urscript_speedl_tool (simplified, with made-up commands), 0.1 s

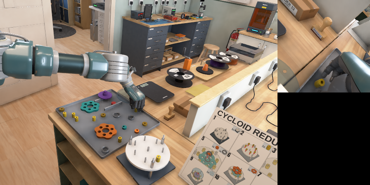R 60 632 903, 1 100 -1, 87 -1 -49, 14, tips 15 26 124, 15 68 126, 7 43 73, -10 40 66, -22 39 60. Base. Camera 659, 6 51 86, 99 -12 0

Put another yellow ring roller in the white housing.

speedl(in_tool([0.000, 0.000, 0.000, 0.00, 0.00, 0.00]), a=5)
rq_move(238)
set_thumb([0.005, 0.012, 0.000])
set_index([0.005, -0.013, 0.000])
set_middle([0.000, 0.000, 0.000])
set_ring([0.000, 0.000, 0.000])
set_little([0.000, 0.000, 0.000])
set_base([0.000, 0.000, 0.00])
